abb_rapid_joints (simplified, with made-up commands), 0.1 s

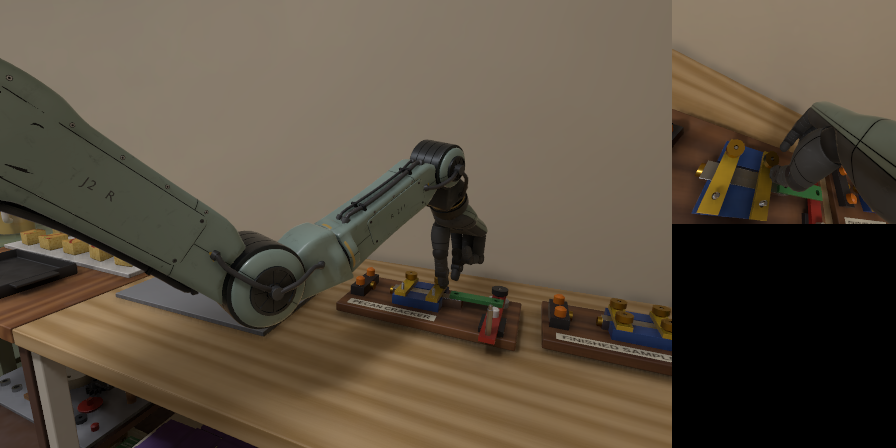R joints 27 43 74 7 -81 -10, 758 -304 69, 0 0 -100, 96 -27 0, 16, tips 20 32 149, 20 81 150, 8 53 89, -13 49 80. Torso joints 577. Base. Camera -17 -432 362, 87 43 -24, 44 -90 0
MoveAbsJ [27.4,42.7,74.2,7.1,-80.7,-10.4], v10, fine, tool0;
g_MoveTo 15.7;
Set_thumb [19.9,31.8,149.0];
Set_index [20.4,80.6,150.3];
Set_middle [8.4,52.8,89.3];
Set_ring [-13.3,48.5,79.8];
Set_torso [577.2];
Set_base [0.0,0.0,0.0];

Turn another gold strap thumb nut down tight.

MoveAbsJ [25.3,41.2,77.0,5.6,-81.6,-8.4], v200, fine, tool0;
g_MoveTo 15.3;
Set_thumb [19.9,32.1,148.8];
Set_index [20.4,80.7,150.2];
Set_middle [8.3,52.0,88.7];
Set_ring [-13.3,48.5,79.9];
Set_base [-0.2,0.0,0.0];
